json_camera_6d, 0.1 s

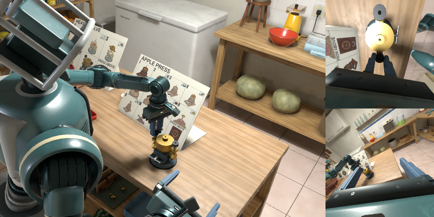R 75 196 785, 51 -28 81, 76 59 -27, 110. L -28 92 1343, -8 83 55, -77 30 -56, 23. Base. Camera 949, 8 -83 -55
{"right": {"position": [0.075, 0.196, 0.785], "rotation": [0.402, -0.757, -0.514, 0.761, 0.589, -0.271], "gripper": 0.110}, "left": {"position": [-0.028, 0.092, 1.343], "rotation": [0.628, 0.468, -0.622, -0.774, 0.297, -0.559], "gripper": 0.023}, "base": [0.000, 0.000, 0.000]}

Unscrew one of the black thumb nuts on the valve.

{"right": {"position": [0.074, 0.196, 0.785], "rotation": [0.402, -0.757, -0.514, 0.761, 0.589, -0.271], "gripper": 0.110}, "left": {"position": [-0.029, 0.091, 1.343], "rotation": [0.536, 0.499, -0.680, -0.840, 0.242, -0.485], "gripper": 0.034}, "base": [0.000, 0.000, 0.000]}
